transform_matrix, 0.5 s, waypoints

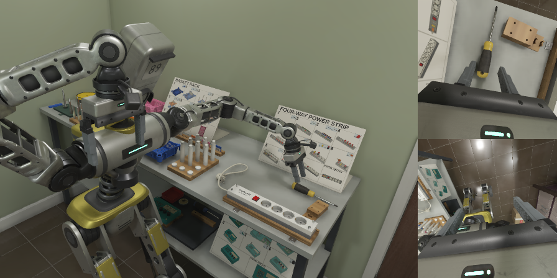R 283 -192 471, 0 0 -100, 0 -100 0, 110. L 437 605 74, 42 0 -91, -1 -100 0, 50. Base. Camera 774 -537 793, -53 72 -45, 79 61 5
right matrix: 1.000 0.000 0.001 0.283 0.000 -1.000 0.000 -0.192 0.001 0.000 -1.000 0.471; gripper: 0.110
left matrix: 0.905 -0.006 0.425 0.437 -0.004 -1.000 -0.005 0.605 0.425 0.002 -0.905 0.074; gripper: 0.050
base: 0.000 0.000 0.000

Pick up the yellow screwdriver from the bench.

right matrix: 1.000 0.000 0.001 0.282 0.000 -1.000 0.000 -0.192 0.001 0.000 -1.000 0.471
left matrix: 0.903 0.001 0.430 0.444 0.000 -1.000 0.004 0.613 0.430 -0.004 -0.903 0.070
